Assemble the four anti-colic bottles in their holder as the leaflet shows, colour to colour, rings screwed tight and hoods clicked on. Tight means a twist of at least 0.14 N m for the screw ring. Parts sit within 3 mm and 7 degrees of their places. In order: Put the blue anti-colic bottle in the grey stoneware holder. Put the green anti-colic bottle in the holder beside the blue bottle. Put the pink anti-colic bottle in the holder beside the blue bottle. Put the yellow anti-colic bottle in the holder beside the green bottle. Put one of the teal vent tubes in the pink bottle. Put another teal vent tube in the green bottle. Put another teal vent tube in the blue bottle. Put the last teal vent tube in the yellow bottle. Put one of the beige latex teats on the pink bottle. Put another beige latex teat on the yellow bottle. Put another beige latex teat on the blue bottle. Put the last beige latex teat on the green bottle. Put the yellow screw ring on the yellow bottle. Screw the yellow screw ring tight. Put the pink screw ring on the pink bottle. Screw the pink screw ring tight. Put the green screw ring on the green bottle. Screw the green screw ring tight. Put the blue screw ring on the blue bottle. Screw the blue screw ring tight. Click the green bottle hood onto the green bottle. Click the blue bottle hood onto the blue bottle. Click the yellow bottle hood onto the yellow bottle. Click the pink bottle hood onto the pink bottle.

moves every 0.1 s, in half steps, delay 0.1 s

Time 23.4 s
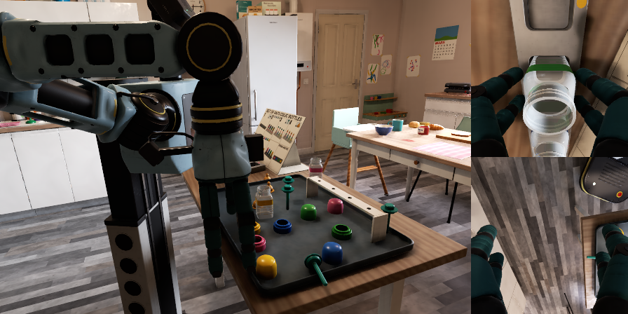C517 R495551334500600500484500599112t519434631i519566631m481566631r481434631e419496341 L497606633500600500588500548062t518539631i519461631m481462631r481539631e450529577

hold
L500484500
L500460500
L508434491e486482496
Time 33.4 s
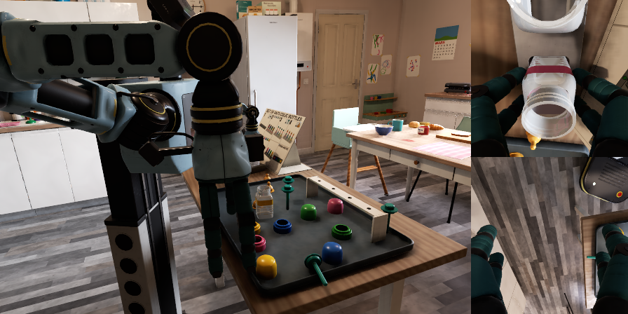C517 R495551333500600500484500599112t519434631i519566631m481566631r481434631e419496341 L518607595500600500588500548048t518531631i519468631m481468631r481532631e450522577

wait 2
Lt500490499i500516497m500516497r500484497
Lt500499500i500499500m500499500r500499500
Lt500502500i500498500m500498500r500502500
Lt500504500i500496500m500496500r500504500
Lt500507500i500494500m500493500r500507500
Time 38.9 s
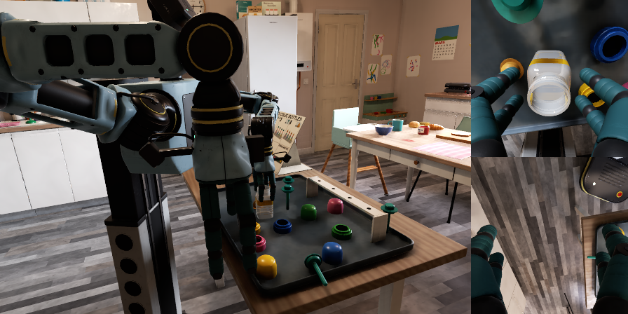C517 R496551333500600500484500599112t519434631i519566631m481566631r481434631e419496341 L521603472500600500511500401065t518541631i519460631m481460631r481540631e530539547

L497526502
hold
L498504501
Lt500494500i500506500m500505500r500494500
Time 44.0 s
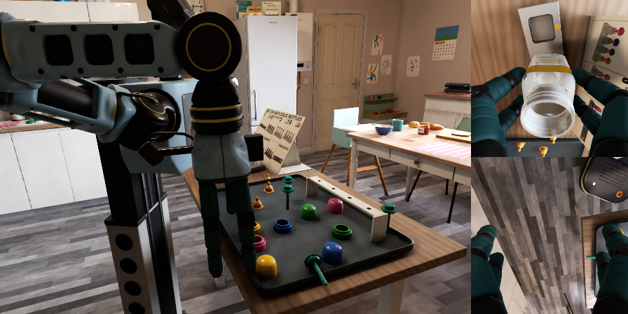C517 R495551334500600500484500599112t519434631i519566631m481566631r481434631e419497341 L490578646501600498592500538048t518531631i519467631m481467631r481531631e457525579

L468618532505480504500
L484594516505486504500
L492558507
hold
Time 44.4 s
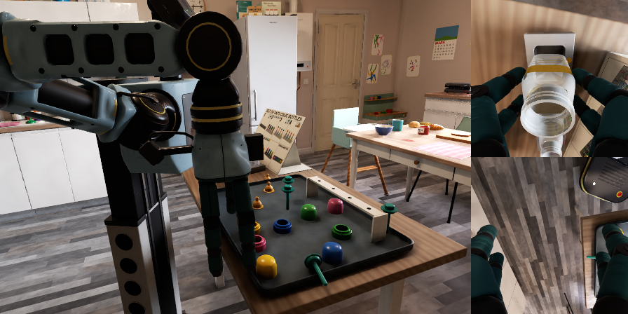C517 R495551334500600500484500599112t519434631i519566631m481566631r481434631e419496341 L486596652501600499587500549048t518531631i519467631m481467631r481531631e464531580

hold
hold
hold
hold
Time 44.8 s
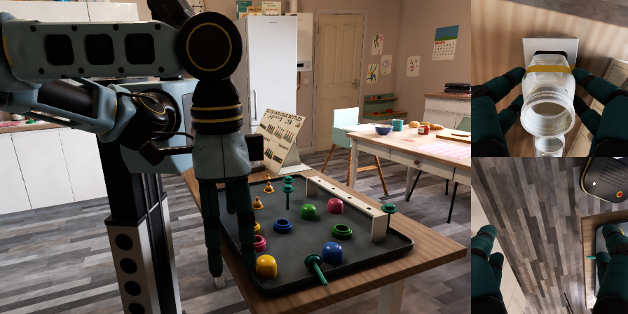C517 R495551334500600500484500599112t519434631i519566631m481566631r481434631e419496341 L485599652500600500587500549048t518531631i519467631m481467631r481531631e464531580

hold
L501498497
hold
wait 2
L500510500
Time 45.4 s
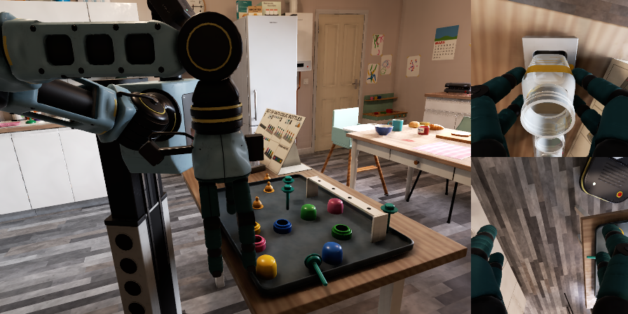C517 R495551334500600500484500599112t519434631i519566631m481566631r481434631e419496341 L485599652500600500587500549048t518531631i519467631m481467631r481531631e464531580

L500522500
L503530501501500497500
L502532499
L502534499
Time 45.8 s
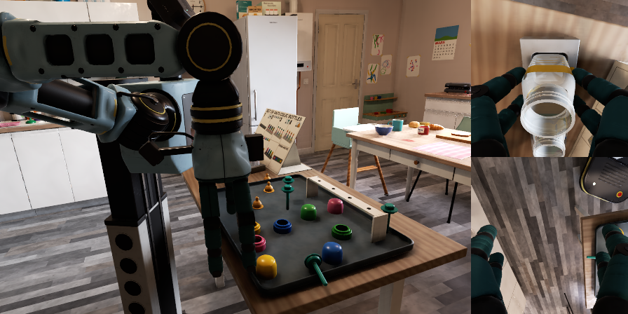C517 R495551334500600500484500599112t519434631i519566631m481566631r481434631e419496341 L486603652501600500587499549048t518531631i519467631m481467631r481531631e465533580

L499532498i500532489
hold
L500510500
L500502500
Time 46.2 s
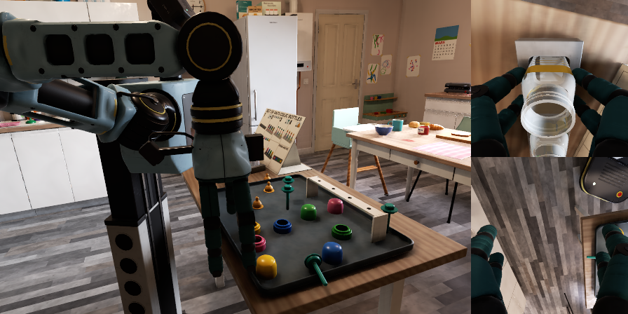C517 R495551333500600500484500599112t519434631i519566631m481566631r481434631e419496341 L486607652501600500587499549048t518531631i519467631m481467631r481531631e467535579

hold
hold
Lt500486497i500524494m500524494r500477494
Lt500495500i500508499m500508499r500492499
Lt500501500i500499500m500499500r500501500
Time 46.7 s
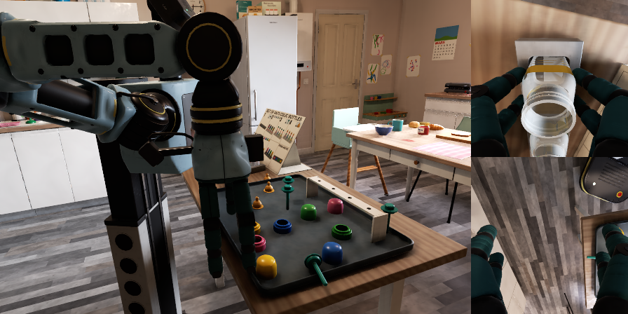C517 R495551333500600500484500599112t519434631i519566631m481566631r481434631e419496341 L486607652501600500587499549049t518532631i519467631m481467631r481532631e468536579

Lt500503500i500497500m500497500r500503500
Lt500504500i500495500m500495500r500504500
Lt500507500i500493500m500493500r500508500
Li500495500m500495500
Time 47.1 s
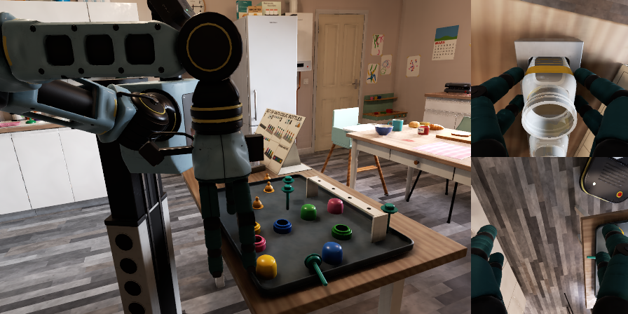C517 R495551334500600500484501599112t519434631i519566631m481566631r481434631e419497341 L486607652501600500587499549058t518537631i519462631m481462631r481536632e468536579

Lr500504500
L499494498t500501500
L499472498e484492500
L500448496e468480500
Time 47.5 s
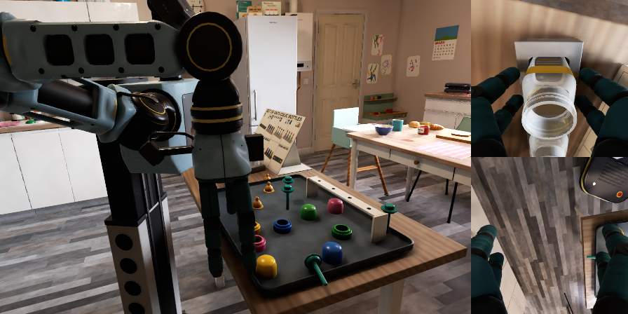C517 R495551334500600500484501599112t519434631i519566631m481566631r481434631e419496341 L486606652501600500587499549064t518540631i519460631m481460631r481540632e467535579

L507422484e449468500
L516410468t500494500i500506500m500505500r500495500e432462495
L537418432497500499500t500488500i500512500m500511500r500489500
L556438398496500498500t500488500i500512500m500511500r500489500
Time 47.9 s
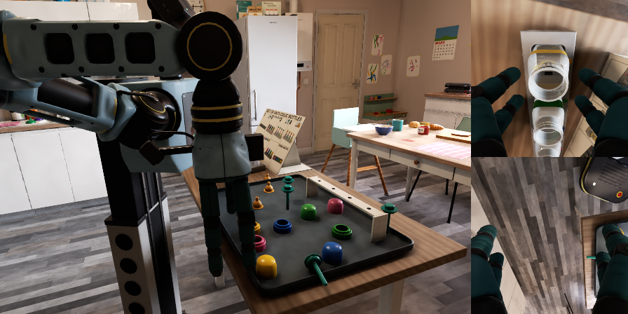C517 R495551334500600499484501599112t519434631i519566631m481566631r481434631e419496341 L488594648501600500587499549055t518535631i519464631m481463632r481536632e457530578

L574462372494500497500t500497500i500507500
L582478358493498495500t500494499i500509498m500509498r500491498e435498475
L583490352490498494500t500497500i500504500m500505500r500495500
L584494350490498494500t500493499i500509498m500509498r500490498
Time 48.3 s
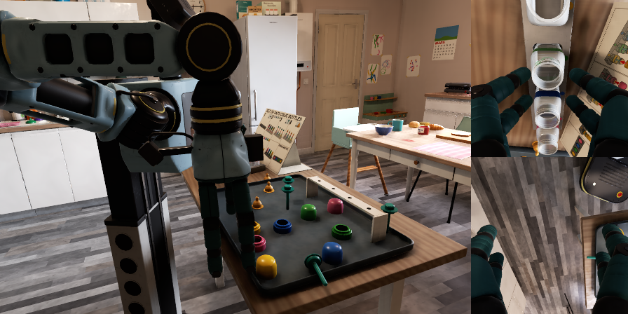C517 R495551333500600499484501599112t519434631i519566631m481566631r481434631e419496341 L501589627503600498587498550036t518527631i519474631m481474631r481526631e445528574

L584496350488500495500t500500501i500500501m500500501r500499500
L585496351487500494500t500500501m500499500r500501500e494506497
L585498351487498494500i500497501e503512501
L585498351487498494500e516512507
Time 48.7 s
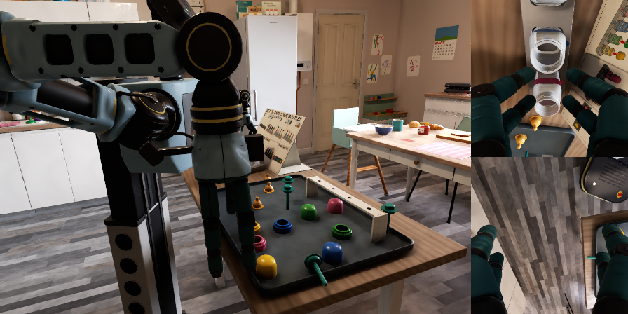C517 R495551333500600499484501599112t519434631i519566631m481566631r481434631e419497341 L514588603506600494586498551034t518526632i519475631m481475631r481525631e442528574

L585496351487498494500e525510511
L585496351487498494500e534508515
L585496351486498492500e548504519
L585496351486498492500e556504521
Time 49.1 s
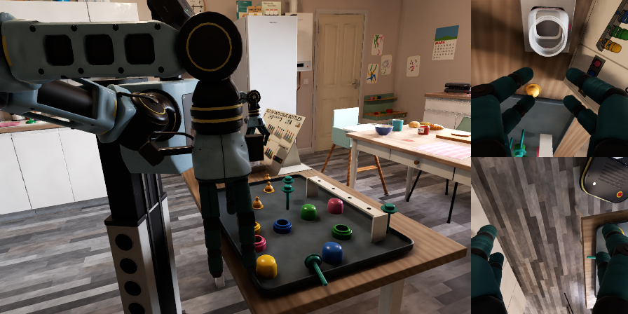C517 R495551333500600500484501599112t519434631i519566631m481566631r481434631e419496341 L528588579509599488586498552035t518525632i519475631m481474631r481525631e448529576

L584498350486498492500e570504522
L584496350486498492500
L585496351486498492500
L583496352489498493500
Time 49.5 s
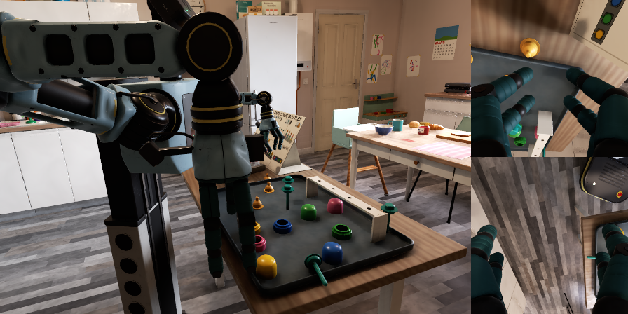C517 R495551333500600500484500599112t519434631i519566631m481566631r481434631e419496341 L542587554513597482585498553035t518525632i519474631m481474631r481525631e460529579

L583496352489498493500
L582498351486500492500
L582496351486500492500
L583496352486498492500
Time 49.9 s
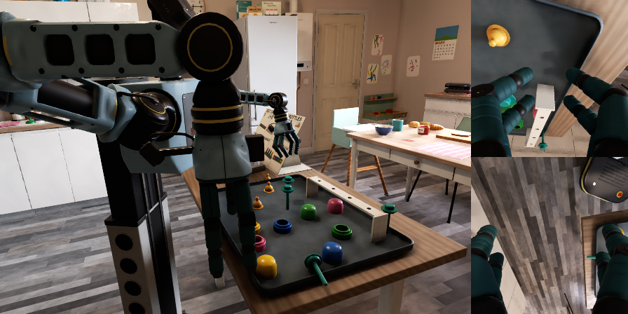C517 R496551333500600500484501599112t519434631i519566631m481566631r481434631e419496341 L556587530517596476584499554035t518525632i519474631m481474631r481525631e480527580

L583496352488498491500
L583496352488498491500
L582496351488498491500
Re500502500 L582496351489498493500e631484431
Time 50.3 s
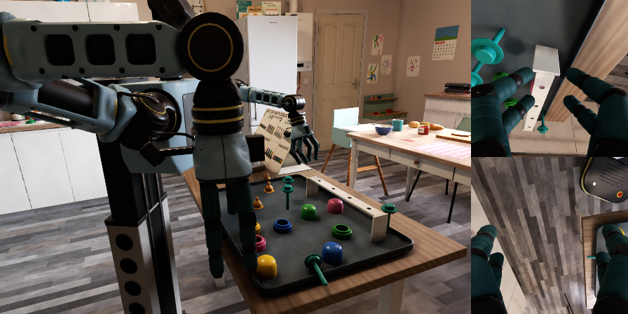C517 R496551333500600499484501599112t519434631i519566631m481566631r481434631e419496341 L570587507520594471584499555035t518525632i519474631m481474631r481525631e502524574

L582496351489498493500e626484418
L581494353489498493500e619488406
L582494355489498493500e606490399
L581496353489498493500
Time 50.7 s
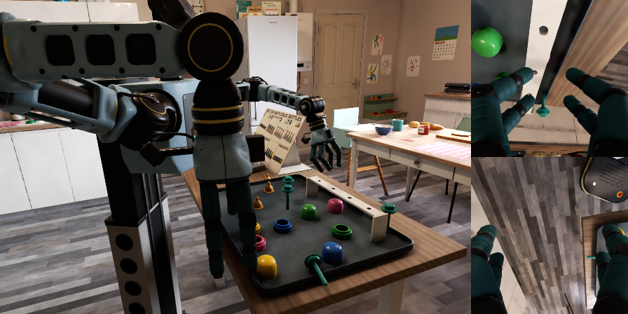C517 R496551333500600499484501599112t519434631i519566631m481566631r481434631e419496341 L583586482523591466583500555035t518525632i519474631m481474631r481525631e522522559

L583496352491498492500
L583496352491498492500
L583494352492498493500
L582496355492498493500
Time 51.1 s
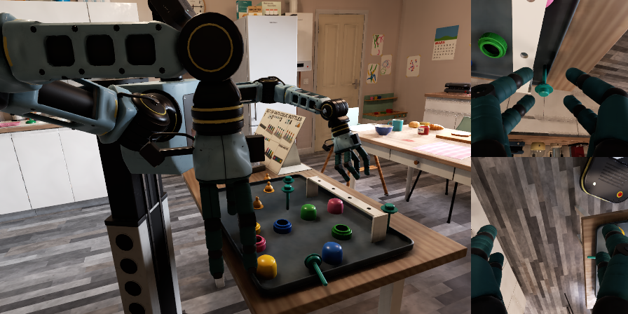C517 R496551333500600499484501599112t519434631i519566631m481566631r481434631e419497342 L597586458525589462583500556035t518525632i519474631m481474631r481525631e536523538

L576500364
L566508378494498494500
L548522412
L528534449
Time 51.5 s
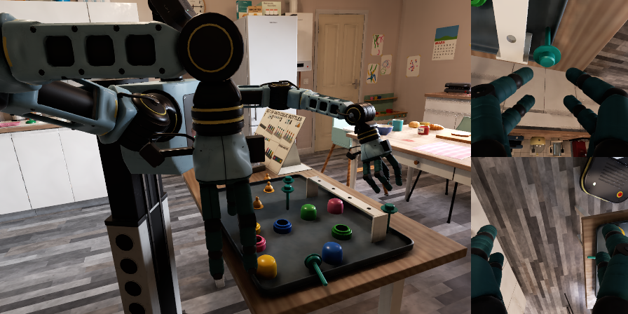C517 R496552333500600500484500599112t519434631i519566631m481566631r481434631e419497342 L609587438527587460583501556035t518525632i519474631m481474631r481525631e541528515

L513530479
hold
L500506500
hold
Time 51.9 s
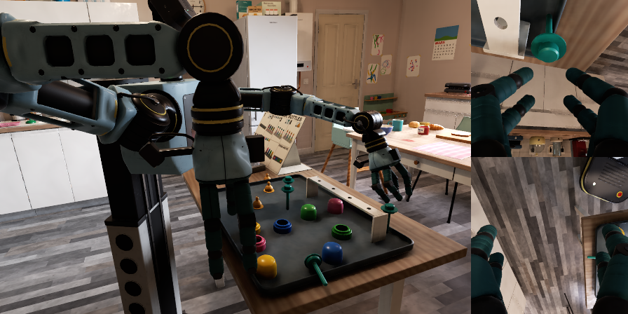C517 R496551333500600500484500599112t519434631i519566631m481566631r481434631e419497342 L610591435528587459582500557035t518525632i519474631m481474631r481525631e541530510

L498500501499500498500
hold
hold
hold
hold
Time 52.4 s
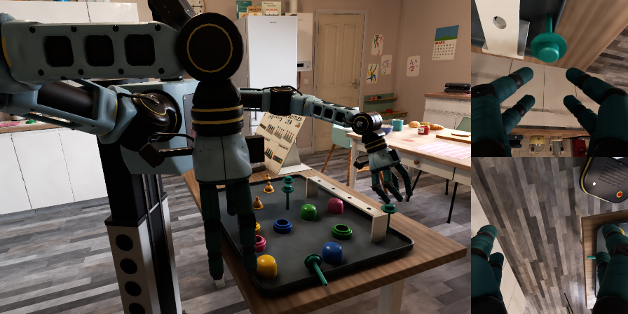C517 R496551333500600500484500599112t519434631i519566631m481566631r481434631e419497342 L611591435529587459582500557035t518525632i519474631m481474631r481525631e541530511

hold
L496498505
hold
hold
L498498504
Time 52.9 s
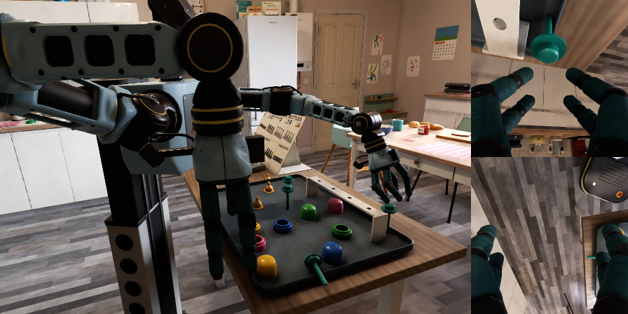C517 R496552333500600500484500599112t519434631i519566631m481566631r481434631e419497342 L610591435529587459582500557035t518525632i519474631m481474631r481525631e541530511

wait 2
L495514503
L492530502
L494538501
L496534500
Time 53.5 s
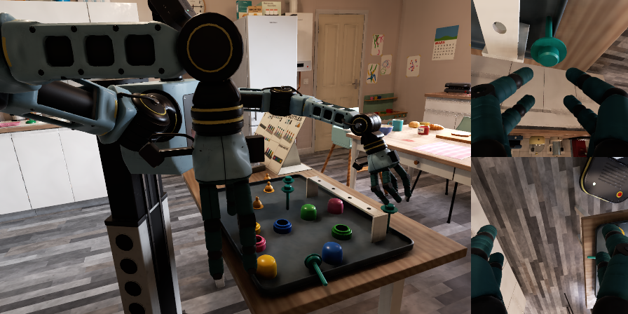C517 R496552333500600500484500599112t519434631i519566631m481566631r481434631e419497342 L610594435529587459582500557035t518525632i519474631m481474631r481525631e541532511

L497522502
L498510504
hold
Lt500494499i500505499m500505500r500495500
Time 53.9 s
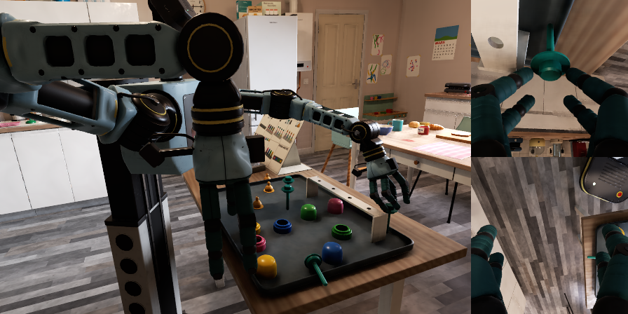C517 R496552333500600500484500599112t519434631i519566631m481566631r481434631e419497342 L610597435528587459582500557035t518525632i519474631m481474631r481525631e541533511

Li500505499m500510500r500490500
Lt500494500i500505500r500496500
Lt500495500i500504500m500504500r500496500
Lt500496500i500504500m500503500r500497500
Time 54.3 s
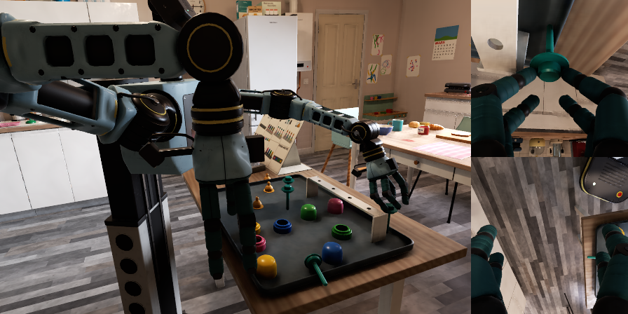C517 R496552333500600500484500599112t519434631i519566631m481566631r481434631e419497342 L610597435529587459582500557025t518520631i519479631m481482631r481519631e541533511

Lt500498499m500503499r500496499
Lt500495497i500509497m500508497r500492497
Lt500493497i500512496m500510496r500490496
Lr500492497
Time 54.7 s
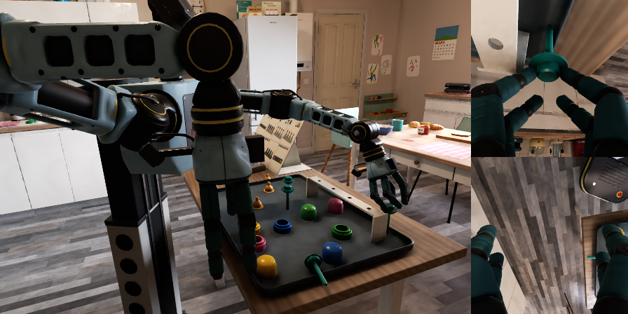C517 R496552333500600500484500599112t519434631i519566631m481566631r481434631e419497342 L610597435529587459582500557024t518519631i519478631m481487629r481514629e541533511

hold
hold
L497474502
L496446505
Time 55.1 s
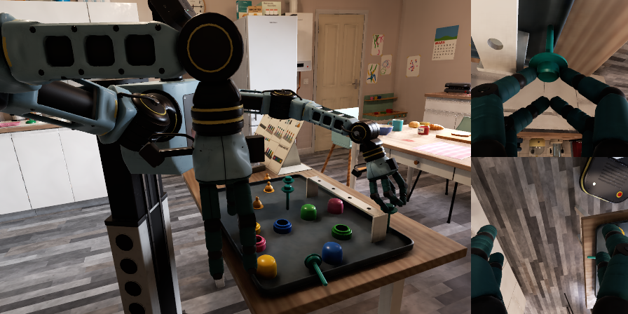C517 R496552333500600500484500599112t519434631i519566631m481566631r481434631e419497342 L610597435529587459582500557024t518519631i519479631m481493627r481508627e541533511

L487412521
L474394543
L455396577498502501500
L437412606499504503500e473444629
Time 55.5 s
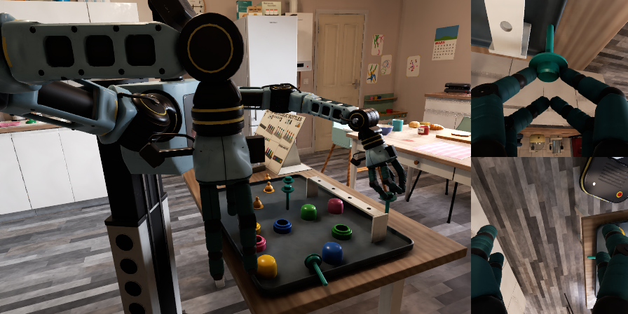C517 R496552333500600500484500599112t519434631i519566631m481566631r481434631e419497342 L608584439529586459582499557024t518519631i519479631m481493627r481508627e541525521

L424438628499506503500e455460646
L416458639
L414474642499506503500
L412482643499506503500
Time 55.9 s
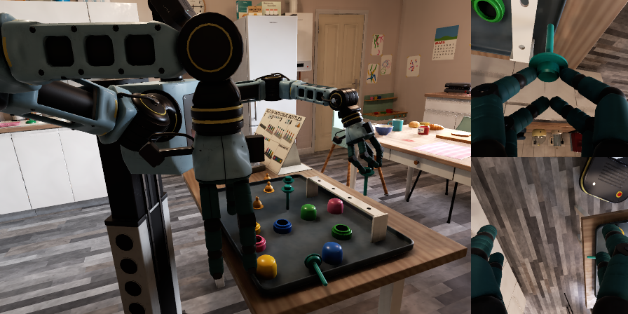C517 R496551333500600500484500599112t519434631i519566631m481566631r481434631e419497342 L596574459529586458583499555024t518519631i519479631m481493627r481508627e532519546

L413486645499506503500
L411488646499506503500
L411490646502506503500
L410490645502508503500
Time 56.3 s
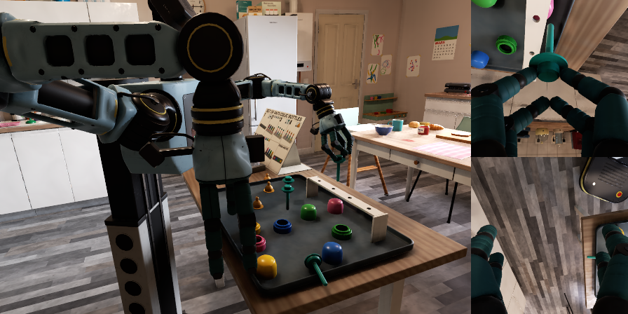C517 R496551333500600500484500599112t519434631i519566631m481566631r481434631e419497341 L583571482527586456585500553024t518519631i519479631m481493627r481508627e514521566

L412490643
L412488643499508503500
L412490643
L412490643499508503500
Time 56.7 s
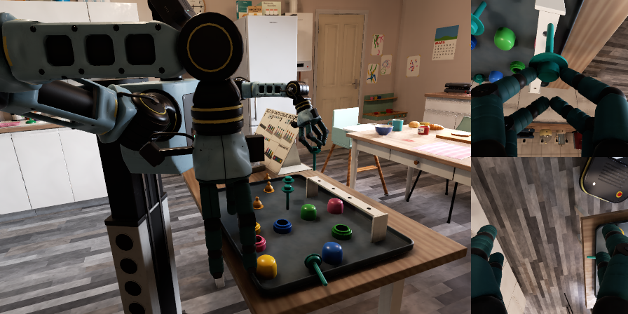C517 R496551333500600500484500599112t519434631i519566631m481566631r481434631e419497341 L569569506525586456587500550024t518519631i519479631m481493627r481508627e491524578

L412490643e358528518
L413490645501506502500e367530506
L412488643501506502500e377530495
L412488643501508502500e391528487
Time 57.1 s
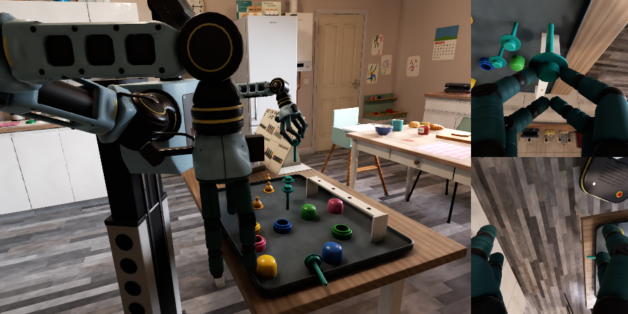C517 R496551333500600500484500599112t519434631i519566631m481566631r481434631e419497341 L556568530524586455588500547024t518519631i519479631m481493627r481508627e468529580

L412490643e404524482
L412490643499506503500e416520479
L412490643499506503500e432518479
L413488645499506503500e448512482
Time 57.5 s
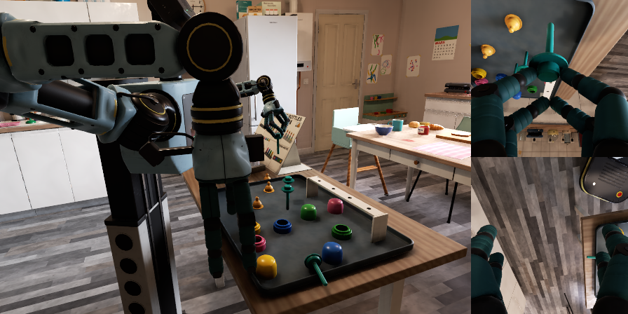C517 R495551333500600500484500599112t519434631i519566631m481566631r481434631e419497341 L542566553523586454590500545024t518519631i519479631m481493627r481508627e453533577

L413488645501506502500e459508485
L412490643
L417496636502504503500e481484495
L424502620e488462500
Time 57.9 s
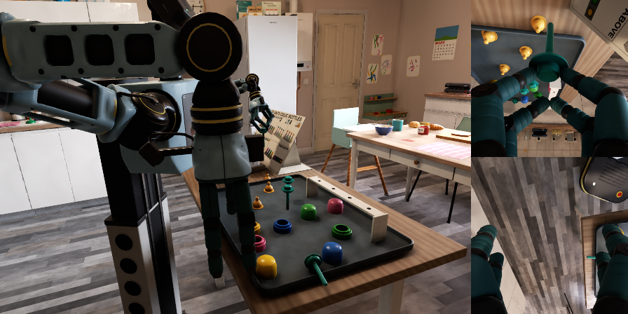C517 R495551333500600500484500599112t519434631i519566631m481566631r481434631e419497341 L528564577521586453591501542024t518519631i519479631m481493627r481508627e447533575

L446516589e491456501
L465530555501502502500e493468500
L482528529e495480499
Le497492499
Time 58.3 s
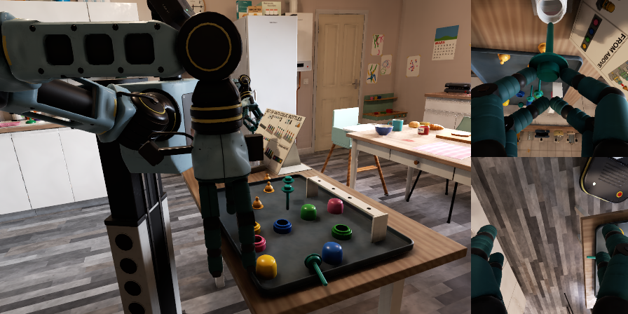C517 R495551333500600500484500599112t519434631i519566631m481566631r481434631e419497341 L520567591520586453591502541024t518519631i519479631m481493627r481508627e446528575

hold
hold
hold
hold
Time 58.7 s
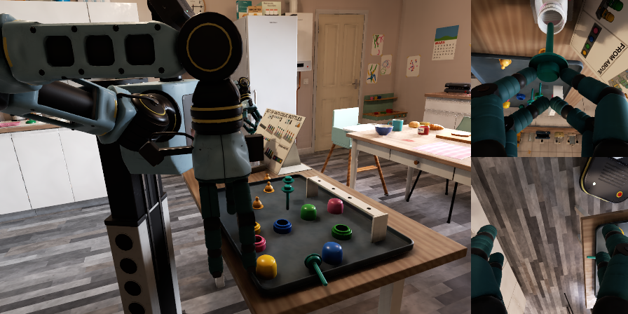C517 R495551333500600500484500599112t519434631i519566631m481566631r481434631e419497341 L519568592519586453591502541024t518519631i519479631m481493627r481508627e446528575

hold
hold
L501500497
L502500496
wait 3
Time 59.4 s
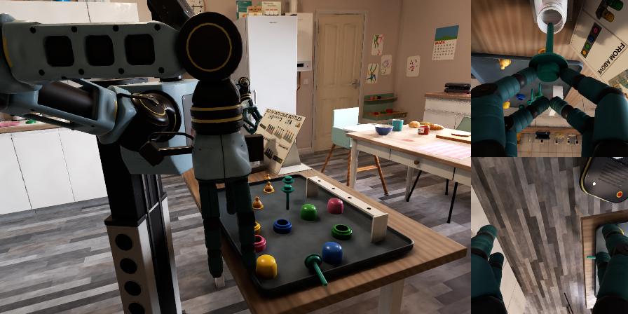C517 R495551333500600500484500599112t519434631i519566631m481566631r481434631e419497341 L520569592519586453591502541024t518519631i519479631m481493627r481508627e446528575

L497522499
L497546499501500497500
L497574499
L498588501e499518498
L498586501e502522499
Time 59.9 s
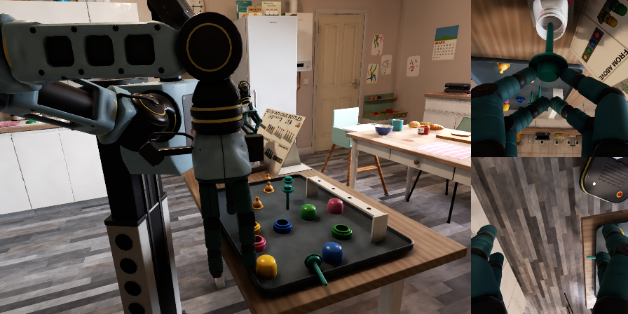C517 R495551333500600500484500599112t519434631i519566631m481566631r481434631e419497341 L520577592520586453591501541024t518519631i519479631m481493627r481508627e445529575

L500576500
L499558498
L499542498
L499524498
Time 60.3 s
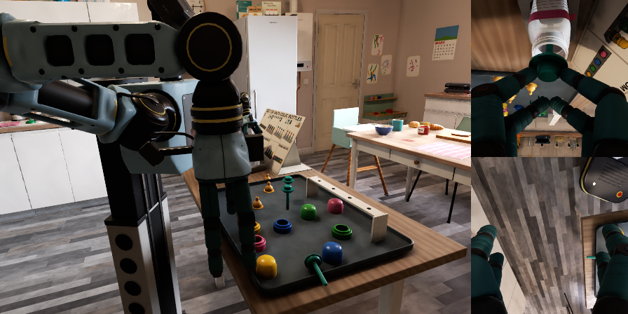C517 R495551333500600500484500599112t519434631i519566631m481566631r481434631e419497341 L520589592520586453591501540024t518519631i519479631m481493627r481508627e446532575

hold
hold
hold
Lm500500501r500500501
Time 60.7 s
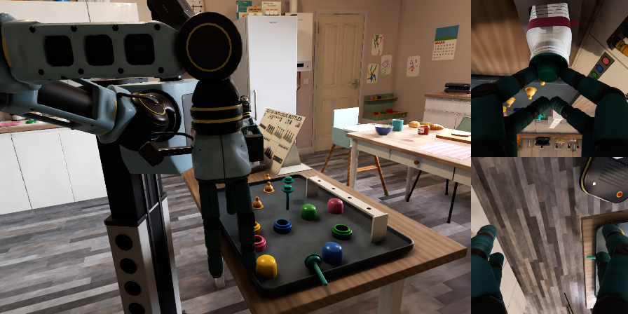C517 R495551333500600500484500599112t519434631i519566631m481566631r481434631e419497341 L520591592520586453591501541024t518519631i519479631m481493628r481508628e446532575

Lt500496499i500508498m500496502r500504502
Lt500502500i500501499m500488503r500512503
Lt500506500i500496500m500483503r500516503
Lt500507500i500495500m500485502r500514502
Li500494500
Li500495500
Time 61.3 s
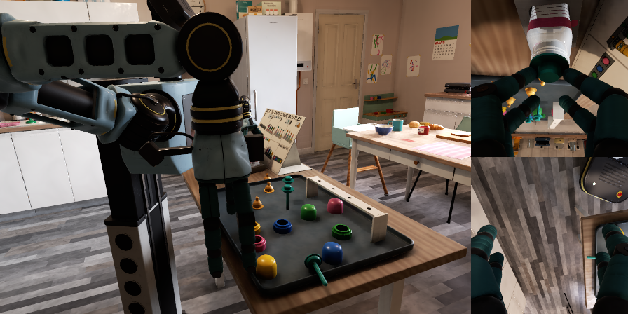C517 R495551333500600500484500599112t519434631i519566631m481566631r481434631e419497341 L520591592520586453591501541033t518525631i519476631m481477631r481523631e446532575

hold
L500496500t500499500
L500476500
L501454495i500500501
